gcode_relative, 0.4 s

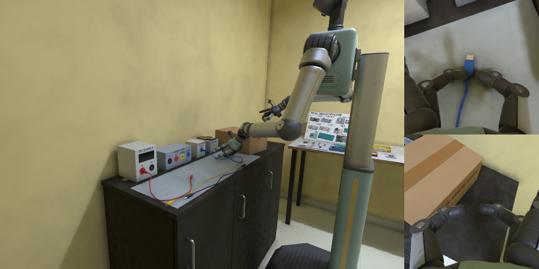R 493 -303 1062, 75 25 -61, 46 -86 21, 21, tips 0 -20 129, 23 102 129, 0 18 131, -23 103 129. L 548 118 871, 59 -10 -80, -34 -93 -13, 9, tips 0 15 129, 23 -102 129, 0 -12 131, -23 -103 129. Base. Camera -95 1273 1270, 58 -79 -20, -81 -59 1

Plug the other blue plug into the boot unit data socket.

T1 G91 G1 X0.0 Y0.0 Z0.0 A0.0 B0.0 C0.0 S21.6
T2 G91 G1 X0.0 Y1.7 Z-4.6 A0.0 B0.0 C0.0 S10.0
